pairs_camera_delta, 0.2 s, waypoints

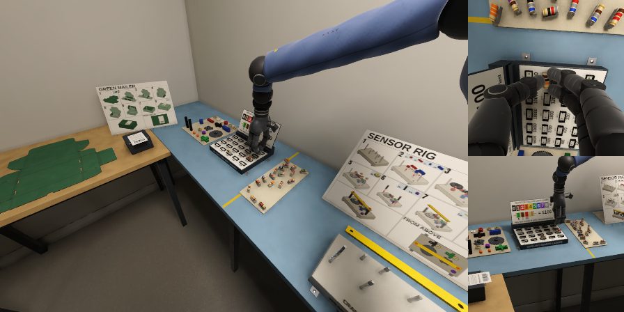R 123 -36 775, 5 77 63, -76 44 -48, 2, tips 0 -13 176, 15 10 178, -15 14 178. Camera 540, 0 -78 -62

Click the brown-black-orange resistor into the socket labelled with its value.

position x=-9 y=-29 z=+42 rotation rx=+0.7 ry=+2.4 rz=+1.6 grip=-2 thumb thumb_x=+0 thumb_y=+22 thumb_z=-12 index index_x=+0 index_y=-20 index_z=-9 middle middle_x=+0 middle_y=-17 middle_z=-8
